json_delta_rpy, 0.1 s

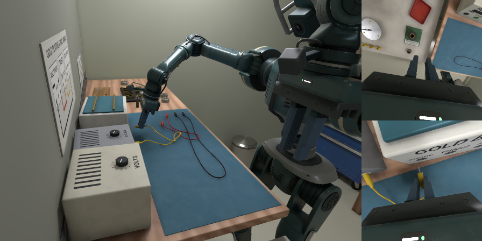R 553 -272 48, 31 -3 -95, -9 -100 0, 12. L 417 339 275, 9 0 -100, 0 -100 0, 20. Base. Camera 702 568 453, -33 -85 -41, -94 34 5

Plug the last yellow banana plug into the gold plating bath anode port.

{"right": {"position": {"x": 2.3, "y": -2.8, "z": 0.5}, "rotation": {"roll": 0.0, "pitch": 0.0, "yaw": -0.3}, "grip": 0.00}}
